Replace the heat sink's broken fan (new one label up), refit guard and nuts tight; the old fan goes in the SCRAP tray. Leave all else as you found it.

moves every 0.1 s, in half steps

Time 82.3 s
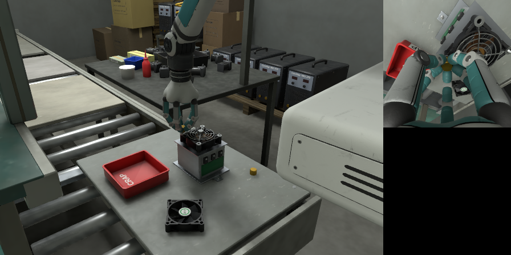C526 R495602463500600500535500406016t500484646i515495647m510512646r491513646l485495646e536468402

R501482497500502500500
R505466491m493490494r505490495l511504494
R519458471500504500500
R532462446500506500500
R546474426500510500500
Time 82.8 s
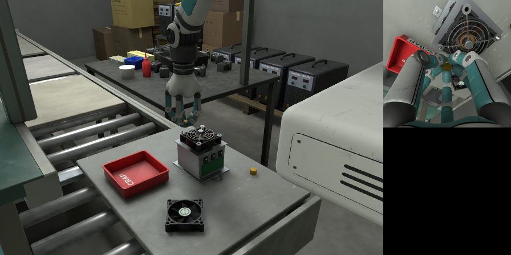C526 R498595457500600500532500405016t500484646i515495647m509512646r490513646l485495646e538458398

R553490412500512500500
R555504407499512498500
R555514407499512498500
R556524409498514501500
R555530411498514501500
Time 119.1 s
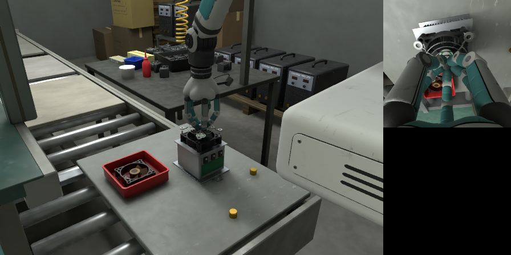C526 R510600461500600500458500409012t500486647i513496645m509511647r491512647l486495647e543460402

hold
R501498497
Rm487489491
R502502499500502500500
R503504501
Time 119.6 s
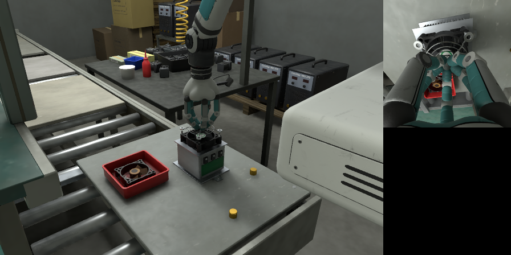C526 R510600461500600500457500410012t500486647i513496645m509511647r491512647l486495647e543460402

R502506499
R502508499
R502510499
R502510499
R502508499
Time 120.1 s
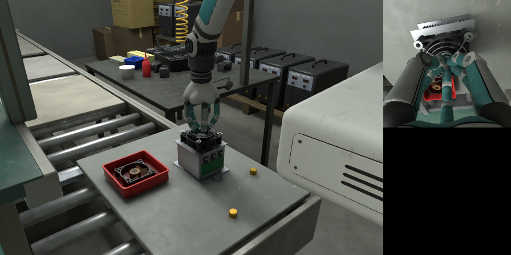C526 R510603461500600500457500410012t500486647i513496645m509511647r491512647l486495647e543462403

R502508499
R502506499
R502504499
hold
R501500497
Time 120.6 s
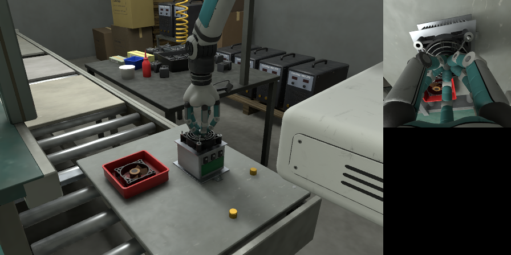C526 R510604461500600500457500410012t500486647i513496645m509511647r491512647l486495647e542464404

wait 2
Rt500509495i492503495m490492493r508488492l512503493
R502498499500498500500t500503499i497501499m496497498r503496498l504501498
Rt500499500i501500500m500501500r500501500l499500500
hold
R502498499t500499500m501500500r500501500
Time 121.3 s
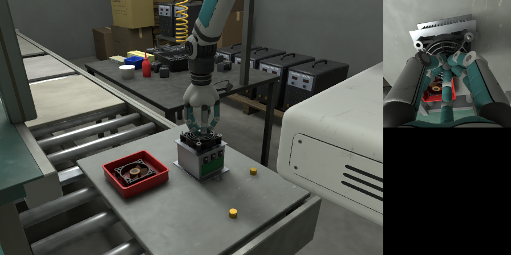C526 R510604461500600500458500409016t500485647i514496645m510513648r490513648l484495647e542464404

R502496499i501500500m501500500l499500500
R502486499t500497499i503499499m502502499r498502499l497499499
R504474499t500493499i508497500m504506499r495506499l494498499
R507466497t500491500i511496501m505508499r494508499l492497500
R517466495500498500500t500492500m504507500l493498500
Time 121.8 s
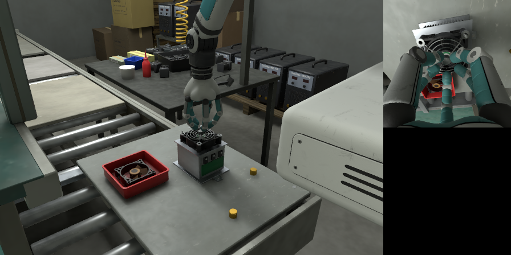C526 R511599461500600500458500409030t500477647i522493646m514518646r486519647l478493647e543460402

R543472489500494500500i505498501r498503500
R567480484500490500500i501500501
R584494479500486500500
R594508477500486500500
R594522477500484500500
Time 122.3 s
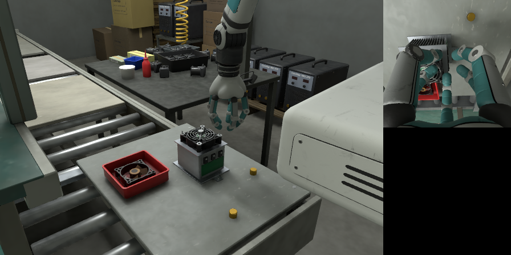C526 R531597456500600500469500405036t500474646i525492647m515521647r484521647l475492647e553452402

R589534479500484500500
R579550481500484500500
R568562481499484498500
R552570485499486498500
R535570490500488500500
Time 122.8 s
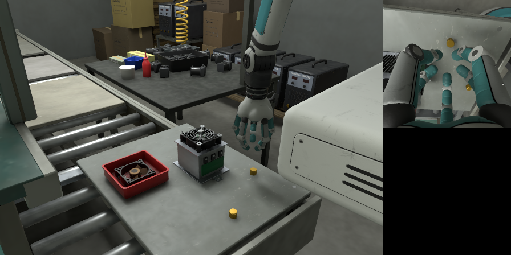C526 R549614452500600500483500401036t500474646i525492647m515521647r484521647l475492647e561458408

R519560494500490500500
R509546496502492499500
R503526497
hold
hold
hold
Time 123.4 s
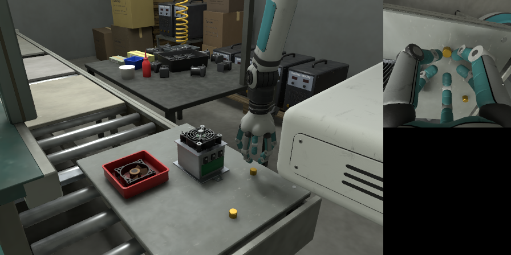C526 R551622451500600500488500401036t500474646i525492647m515521647r484521647l475492647e561466412

R499516498
R499534498
R499542498
R499542498
R501536497
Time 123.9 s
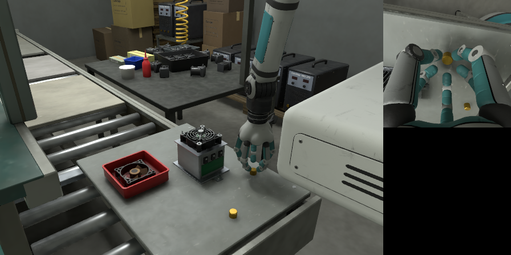C526 R551630451500600500487500401036t500474646i525492647m515521647r484521647l475492647e560474415

R501526497
R502512499
hold
hold
hold
Rt500503500i496501500m498497500r502497500l503501500
